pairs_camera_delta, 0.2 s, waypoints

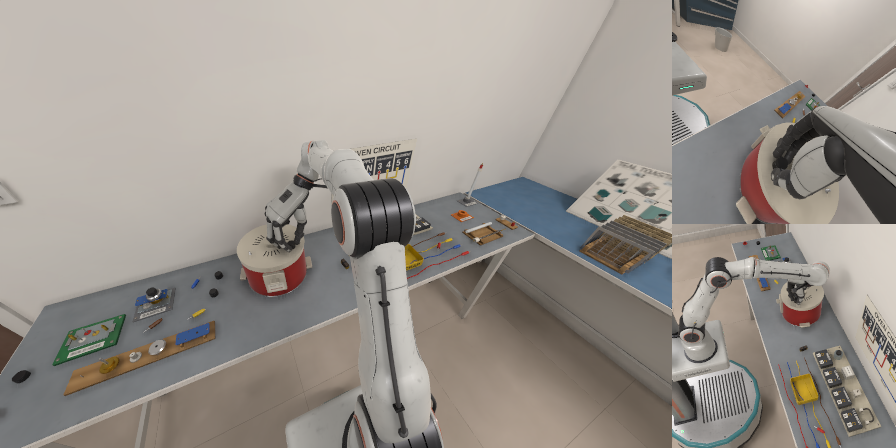R -149 62 746, 1 80 61, -79 38 -49, 16, tips 21 46 176, 35 83 178, 9 85 178, -15 61 79, -31 60 72. Camera 682, 0 -79 -61

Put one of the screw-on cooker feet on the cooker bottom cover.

position x=+0 y=+0 z=+0 rotation rx=-0.1 ry=+3.2 rz=+2.4 grip=-15 thumb thumb_x=+1 thumb_y=+19 thumb_z=-5 index index_x=-2 index_y=-8 index_z=-3 middle middle_x=+0 middle_y=-10 middle_z=-4 ring ring_x=+0 ring_y=+0 ring_z=+0 little little_x=+1 little_y=+0 little_z=+0
